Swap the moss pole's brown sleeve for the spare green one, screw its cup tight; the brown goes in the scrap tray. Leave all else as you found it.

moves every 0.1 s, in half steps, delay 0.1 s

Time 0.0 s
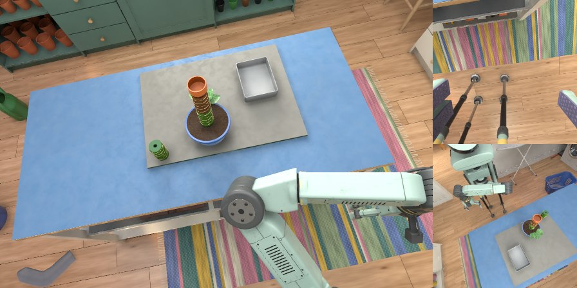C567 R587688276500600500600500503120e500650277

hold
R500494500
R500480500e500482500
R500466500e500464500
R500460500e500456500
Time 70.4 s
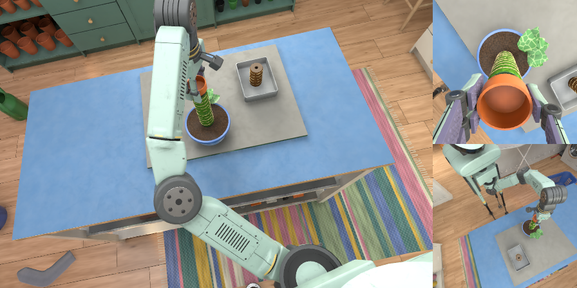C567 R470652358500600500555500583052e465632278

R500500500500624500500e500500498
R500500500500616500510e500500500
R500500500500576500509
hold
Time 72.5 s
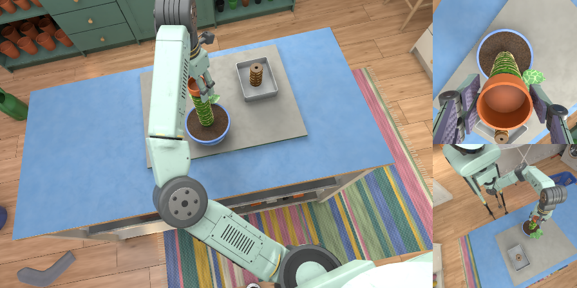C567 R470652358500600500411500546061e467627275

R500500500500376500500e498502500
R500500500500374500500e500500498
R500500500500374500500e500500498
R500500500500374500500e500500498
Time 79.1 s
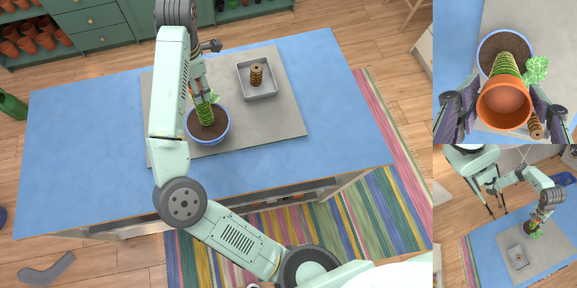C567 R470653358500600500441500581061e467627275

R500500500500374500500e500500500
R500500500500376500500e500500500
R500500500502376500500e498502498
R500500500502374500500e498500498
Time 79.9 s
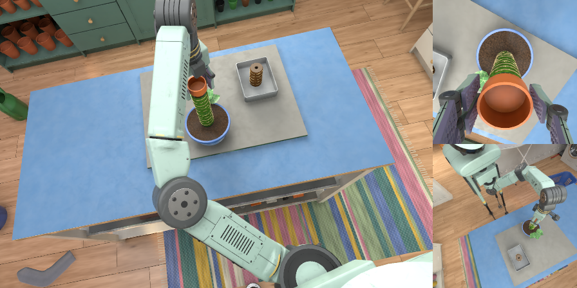C567 R470653358500600500427500432061e467627275

R500500500500376500500e500500500
R500500500500374500500e500500500
R500500500500376500500e500500500
R500500500500376500500e500500500
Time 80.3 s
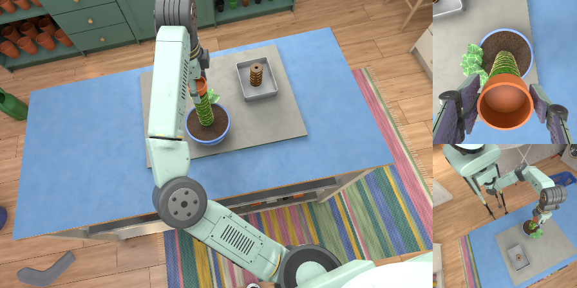C567 R470653358500600500518500402061e467627275

R500500500500376500500e500500500
R500500500500376500500e500502500
R500500500500384500486e500502500
R502500500500426500500
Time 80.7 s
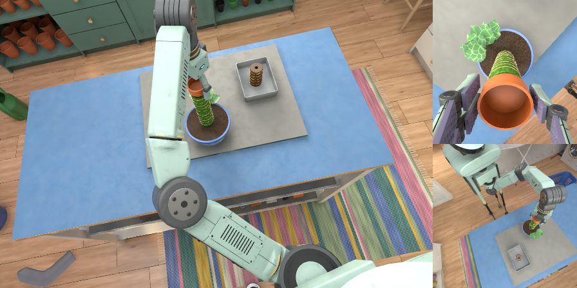C567 R470653358500600500587500451060e467627275

hold
R500500500500496500500
hold
hold
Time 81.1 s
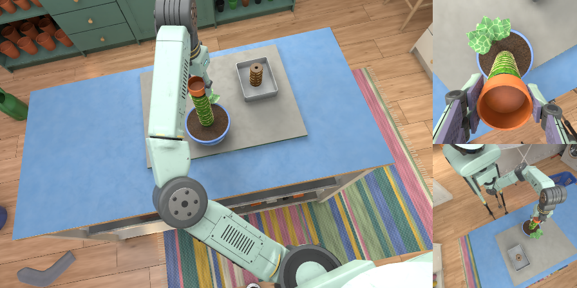C567 R470653358500600500592500462052e467627275

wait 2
R500500500500550500500
R500500500500598500500
R500500500500624500500
R500500500500624500500
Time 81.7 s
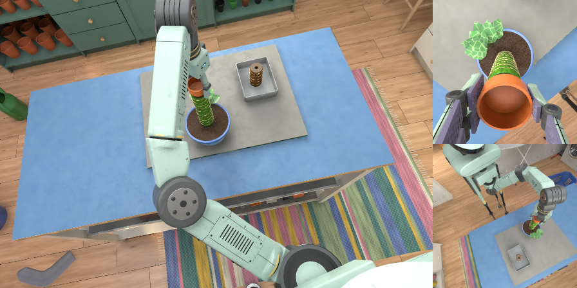C567 R470653358500600500568500426051e466629276

R500500500500626500500
R500500500500624500500
R500500500500626500500e496512507
R500500500500626500500e499504504
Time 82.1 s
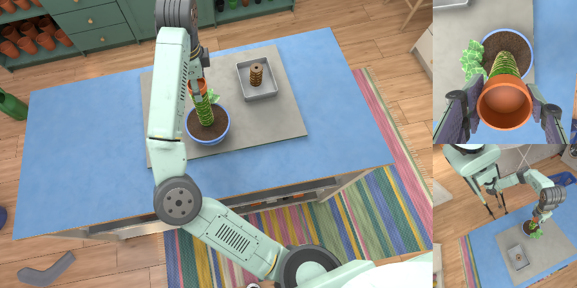C567 R470653358500600500496500400051e464632277

R500500500500626500500e500500502
R500500500498626500500e502498502
R500500500498624500500e502498502
R500500502500626500500e502500500
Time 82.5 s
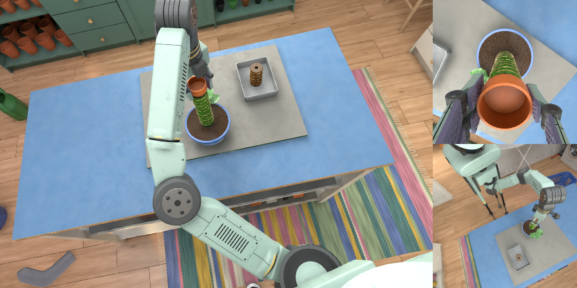C567 R470653358500600500414500449051e464633278

R500500502500628500500e502500502
R500500502500624500500e500500500
R500500500500624500500e498500500
R500500500500626500500e500500500
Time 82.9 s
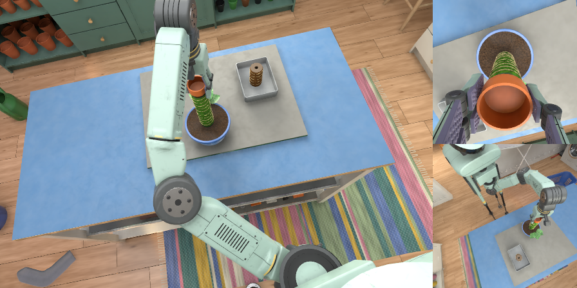C567 R470653358500600500403500525051e464633278

R500500500500626500500e502500500
R500500500500626500500e500500500
R500500500500628500500e500500500
R500500500500626500500e500500500
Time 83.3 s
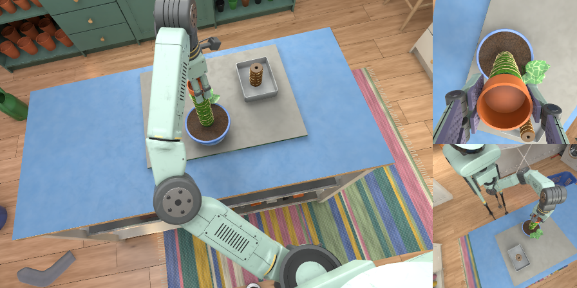C567 R470653358500600500470500595051e464633278

R500500500500624500500e500500500
R500500500500626500500e500500500
R500500500500624500500e500500500
R500500500500626500500e500500500
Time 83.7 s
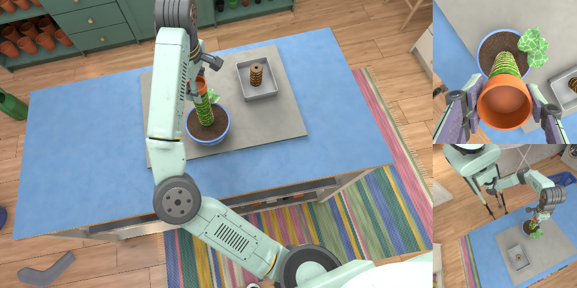C567 R470653358500600500555500583051e464633278

R500500500500624500500e500500500
R500500500500618500510e500500500
R500500500500576500509
R500500500500530500500
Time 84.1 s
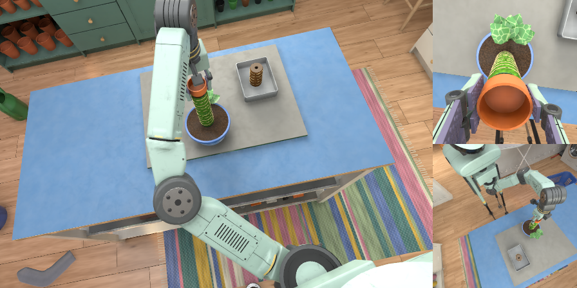C567 R470653358500600500599500514055e464633278

hold
hold
hold
R500500500500450500500
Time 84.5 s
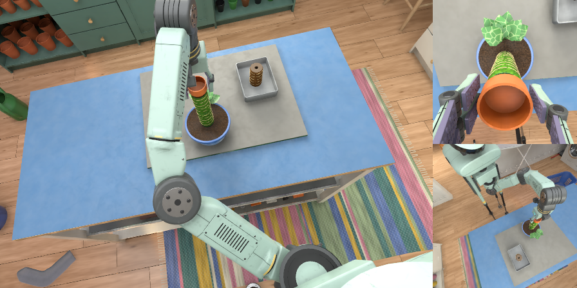C567 R470653358500600500600500509061e464633278

R500500500500400500500
R500500500500376500500
R500500500500376500500e511474488
R500500500500374500500
